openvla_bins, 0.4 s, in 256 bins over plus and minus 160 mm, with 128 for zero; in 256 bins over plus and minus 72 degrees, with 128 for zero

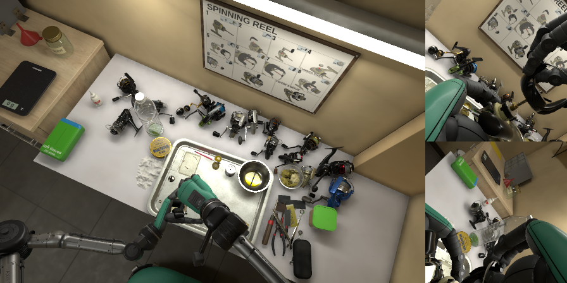R -55 136 780, 2 -6 100, -84 -54 -2, 0, tips 15 40 124, 24 55 125, 7 53 125, -10 43 56, -22 42 51. L -51 195 852, 97 -10 21, 17 92 -34, 84, tips 14 5 125, 24 -91 126, 6 -97 126, -10 -43 56, -22 -42 51. Base. Camera 1039, 0 -36 -93

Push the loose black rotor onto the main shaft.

127 129 132 128 128 128 1 129 128 128 128 128 128 128 129 128 128 128 128 128 128 128 128 128 128 128 128 128 184 128 128 128 128 128 128 128 128 128 128 128 128 128 128 128 128 128 128
